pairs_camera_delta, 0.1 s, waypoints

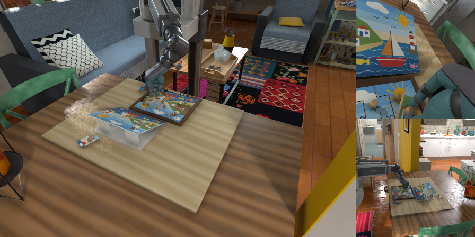R -107 -121 966, -1 78 62, -98 12 -17, 0, tips 15 39 123, 19 62 122, 6 37 87, -9 31 78, -19 32 70. Base. Camera 596, 0 -78 -63

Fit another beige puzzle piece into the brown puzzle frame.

position x=+80 y=+19 z=-23 rotation rx=+0.0 ry=-17.9 rz=-14.6 thumb thumb_x=+0 thumb_y=+7 thumb_z=-2 index index_x=-1 index_y=-2 index_z=+0 middle middle_x=+0 middle_y=+0 middle_z=+0 ring ring_x=+0 ring_y=+0 ring_z=+0 little little_x=+0 little_y=+0 little_z=+0 | base forward=+0 left=-1 turn_left=+0.0
